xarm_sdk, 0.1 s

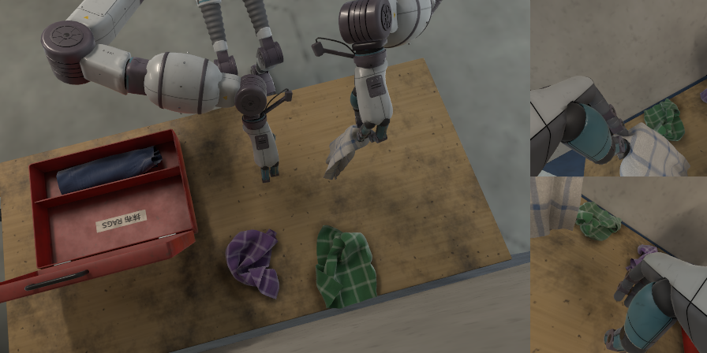R 779 -98 898, -7 0 -100, 99 -15 -7, 50, tips 21 22 153, 30 93 154, 6 93 155. L 875 114 1164, 18 0 -98, -98 1 -18, 0, tips 20 -47 153, 30 -64 155, 6 -62 153. Base. Camera 1165 -187 2020, -29 6 -96, 30 95 -4
right.set_servo_cartesian([778.6, -97.5, 898.3, -176.0, 0.5, 81.6])
right.set_gripper_position(360)
right.move_thumb(20.9, 22.2, 153.2)
right.move_index(30.2, 93.0, 154.3)
right.move_middle(5.6, 92.9, 154.8)
left.set_servo_cartesian([874.9, 114.2, 1164.1, -169.7, -0.1, -90.5])
left.set_gripper_position(0)
left.move_thumb(19.9, -47.3, 152.6)
left.move_index(29.8, -63.9, 155.3)
left.move_middle(5.7, -62.5, 153.4)
base.move(0.0, 0.0, 0.0)

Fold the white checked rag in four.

right.set_servo_cartesian([778.6, -97.5, 898.3, -176.0, 0.5, 81.5])
right.set_gripper_position(359)
right.move_thumb(20.8, 22.3, 153.2)
right.move_index(30.4, 93.4, 154.4)
right.move_middle(5.5, 92.8, 154.8)
left.set_servo_cartesian([874.9, 114.1, 1164.1, -169.7, -0.1, -90.5])
left.move_thumb(25.2, -77.5, 140.0)
left.move_index(28.6, -39.4, 144.2)
left.move_middle(6.6, -54.2, 149.3)
base.move(-0.1, 0.0, 0.0)
